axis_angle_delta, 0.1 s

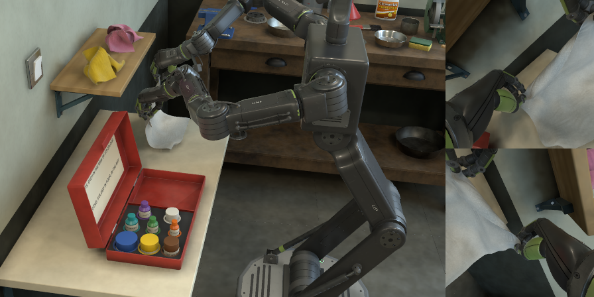R 596 -233 989, 29 -34 -90, 94 30 18, 0, tips 16 46 122, 23 55 124, 4 51 123, -10 43 56, -22 41 51. L 600 -25 946, 18 -3 -98, -97 15 -18, 0, tips 19 -45 121, 26 -58 125, 5 -51 122, -10 -43 56, -22 -42 51. Base. Camera 212 1746 1965, 6 -84 -53, -99 -10 5

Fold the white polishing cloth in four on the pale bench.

right position: 0.1 0.0 -0.3; rotation: 0.55 0.24 -0.80 1.0; thumb: 0.4 2.8 -1.6; index: -0.3 -1.4 -0.7; middle: 0.1 -1.2 -0.7; ring: 0.0 0.0 0.0; little: 0.0 0.0 0.0
left position: 0.2 0.1 -0.4; thumb: 0.0 -2.4 -1.3; index: -0.5 1.7 -0.7; middle: 0.0 0.8 -0.4; ring: 0.0 0.0 0.0; little: 0.1 0.1 0.1
base: 0.0 0.0 0.0
